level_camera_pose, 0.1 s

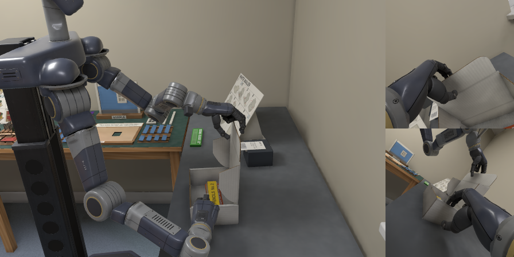R 2 683 866, 14 69 71, 12 -72 68, 48, tips 15 16 124, 24 78 125, 6 80 126, -10 41 66, -21 39 59. L 117 471 1030, 42 91 0, -91 42 -1, 36, tips 15 -21 124, 24 -73 125, 6 -72 125, -10 -40 66, -22 -39 60. Base. Camera 749, -2 40 92, 100 5 0
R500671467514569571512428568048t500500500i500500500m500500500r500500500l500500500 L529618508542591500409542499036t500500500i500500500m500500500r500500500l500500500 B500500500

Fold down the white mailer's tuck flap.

R500672467514571569513429569033i499495500m500489498l501500500 L530618507542591500409542499029t500496500i500505500m500504500
